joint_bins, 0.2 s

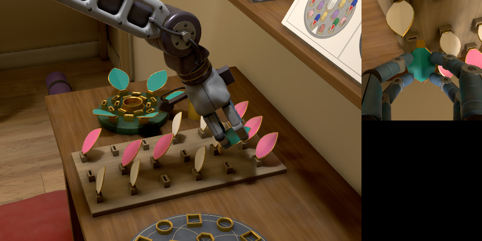R joints 82 29 93 -7 30 -66, 405 -692 96, 0 -47 -88, 99 -15 8, 24, tips 18 -20 147, 18 20 146, -18 20 146, -18 -21 147. Torso joints 198. Base. Camera -421 -296 678, 80 -29 -52, -34 -94 0

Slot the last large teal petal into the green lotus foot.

122 125 119 134 156 185 19 128 128 128 128 128 128 128 128 128 128 128 128 128 128 128 128
